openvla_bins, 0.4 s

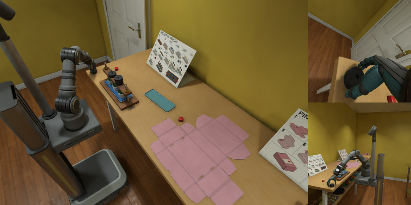R -506 -269 1514, 0 71 71, 4 -70 71, 68, tips 13 -1 104, 20 80 106, 6 80 106. Base. Camera 1780, 0 -71 -71

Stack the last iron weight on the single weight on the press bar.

128 130 130 128 128 128 217 128 128 128 128 128 128 128 128 128 128 128 128
